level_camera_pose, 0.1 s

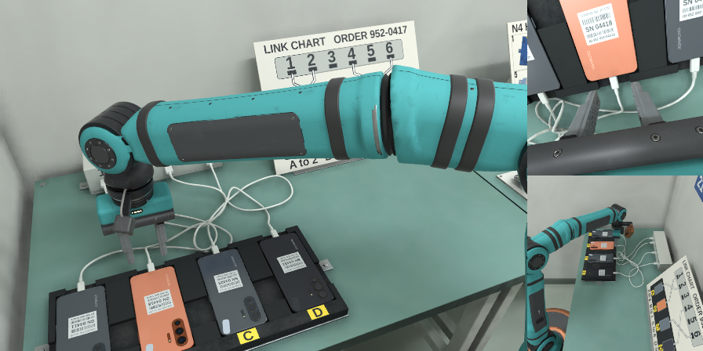R -200 555 496, 2 100 -5, -94 0 -35, 44. Camera 1433, 0 62 79, 100 0 0
R450639374502600495406500465044

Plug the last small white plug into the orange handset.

R450624374502600495406500465060
